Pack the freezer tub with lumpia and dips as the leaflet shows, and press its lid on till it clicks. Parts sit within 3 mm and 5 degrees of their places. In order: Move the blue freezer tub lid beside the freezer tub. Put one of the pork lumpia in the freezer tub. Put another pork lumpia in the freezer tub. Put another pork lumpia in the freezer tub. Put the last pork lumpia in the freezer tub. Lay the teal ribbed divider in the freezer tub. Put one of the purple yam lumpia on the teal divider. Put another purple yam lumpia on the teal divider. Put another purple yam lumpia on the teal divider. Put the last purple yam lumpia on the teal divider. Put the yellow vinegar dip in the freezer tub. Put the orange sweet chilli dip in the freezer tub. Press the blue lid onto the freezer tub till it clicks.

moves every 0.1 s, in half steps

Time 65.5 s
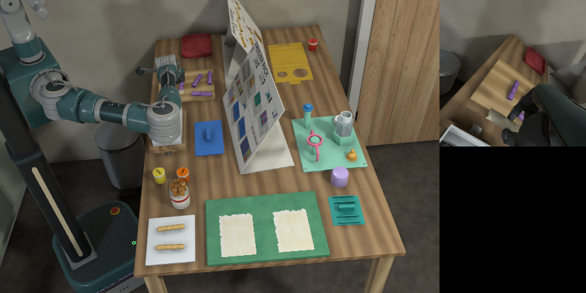C545 R436775602500600501497499600006t516531624i516560626m507545564r490543557l478541552e444718494

R476506394497496500500e458488401
R477510402
R482520425
R487526454
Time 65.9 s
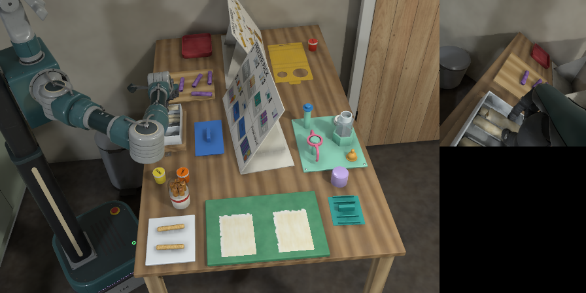C545 R431777579501600500495500600006t516531624i516560626m507545564r490543557l478541552e435717474

R492520481
hold
hold
hold
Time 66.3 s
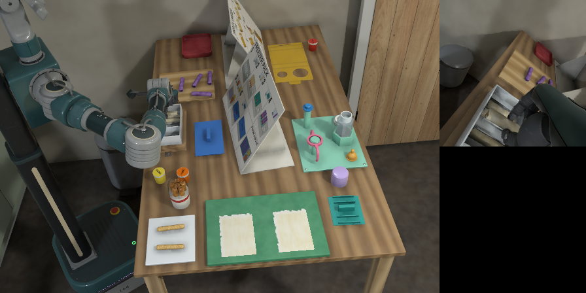C545 R430780577500600500495500600006t516531624i516560626m507545564r490543557l478541552e434717472

R498512501
R498524501
R498532501
R498532501
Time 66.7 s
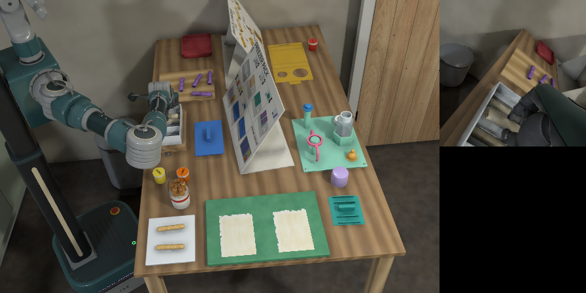C545 R430784577500600500495500600006t516531624i516560626m507545564r490543557l478541552e434719473

R497532500
R496526501t501505499i500495499
R496516501t500502500i500498500
Rt500499500i500501500
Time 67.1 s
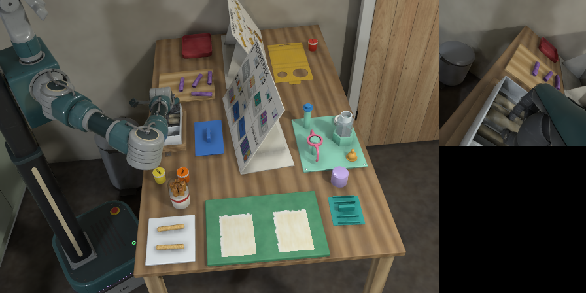C545 R430789577500600500495500600006t516531624i516560626m507545564r490543557l478541552e434721474

Rt500499500
Rt500498500i500502500
Rt500498500i500502500
Rt500497500i500503500
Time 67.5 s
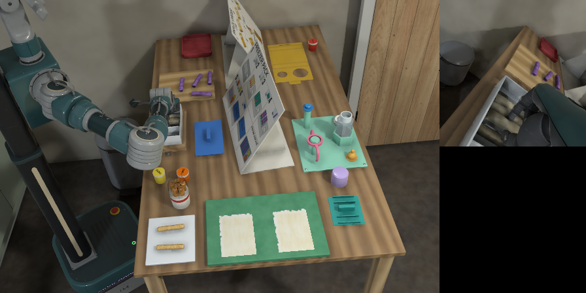C545 R430790577500600500495500600010t515529624i516562626m507545564r490543557l478541552e434721474

Rt500499500
Rt500501500
hold
hold
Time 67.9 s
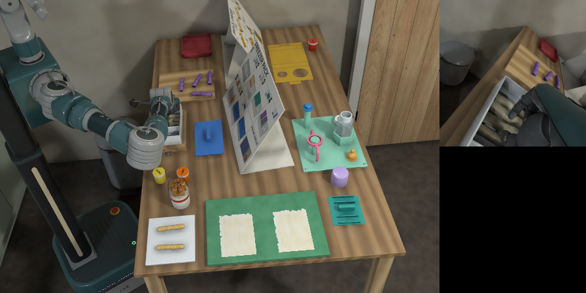C545 R430790577500600500495500600011t515529624i516564626m507545564r490543557l478541552e434721474

hold
R498498501
hold
Ri499501500m500500501r500500501l500500501
Rt500499500m500500502r500500503l500500502
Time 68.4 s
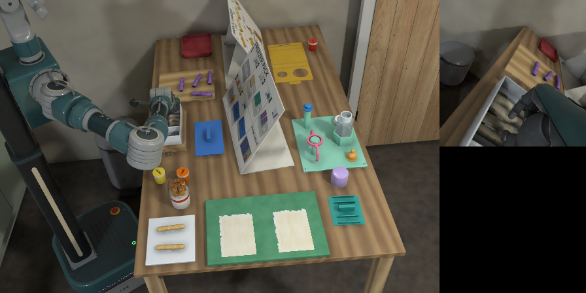C545 R430789577500600500495500600011t515529624i516565626m507545564r490543557l478541552e434721474

Rr500500502
Rm500500502r500500502
R497496500m500500502r500499501l500499501
R497480500
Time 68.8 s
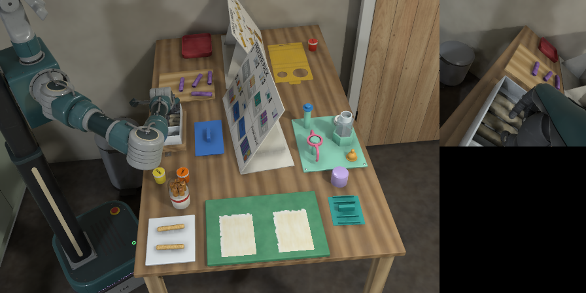C545 R430789577500600500495500600012t515528624i515565626m507545567r490542560l478541554e434721473

R497460500m500500502r500500502l500500502
R506442501m500500502r500500502l500500502
R513434500
R526450500m499500502r500500502l500500502
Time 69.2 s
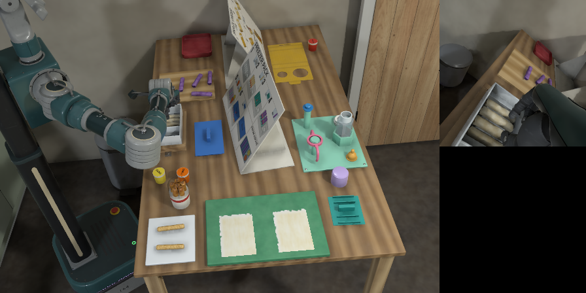C545 R432778576500600500495500600012t515528624i515566626m507544569r490542562l478541556e433718472

R530472499m499500502r500500502
R520488500
Rm500500502r500500502l501500501
Rm500500502r500499501
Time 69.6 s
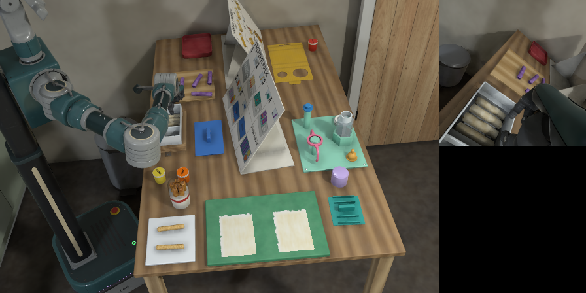C545 R437775576500600500495500600012t515528624i515566626m506544571r490542564l478541558e433716472

Rm500500502r500499501
R498496501m500500502r500499501l500499501
R498482501
R497464500r500499501e498482494
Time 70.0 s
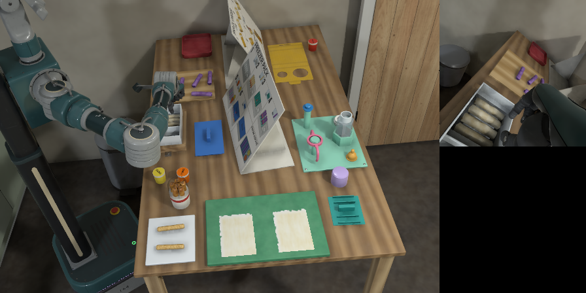C545 R437772576500600500495500600012t515528624i515566626m506544573r490541565l478540559e433716472

R496442501m500500501l501499501
R496428501
R497436500
R497454500
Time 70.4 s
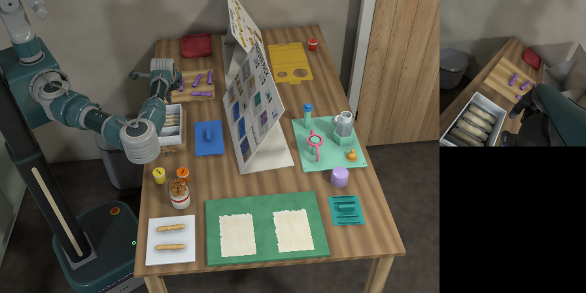C545 R437759576500600500495500600012t515528624i515566626m506544574r490540566l479539560e433712471

R498476501
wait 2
R496500501
hold
B498497501
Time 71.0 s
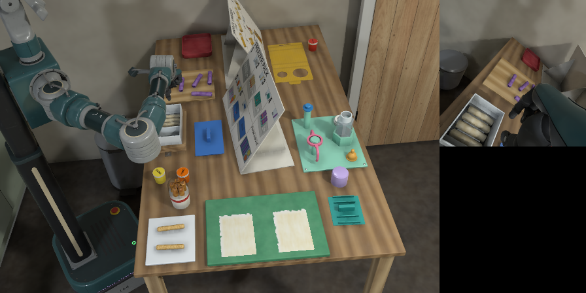C545 R437757576500600500495500600012t515528624i515566626m506544574r490540566l479539560e433711471

B495493503
B491488505
B487484506
B483479508
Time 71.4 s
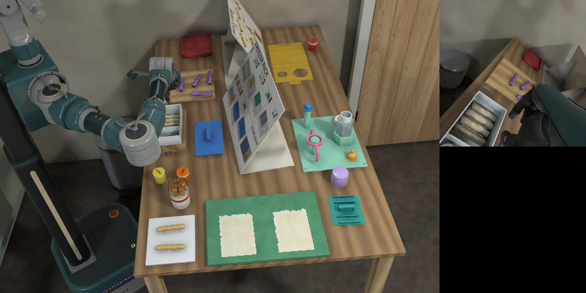C545 R436757572500600500494500600012t515528624i515566626m506544574r490540566l479539560e434711467

B479475510
B476470512
B474466514
B471462515
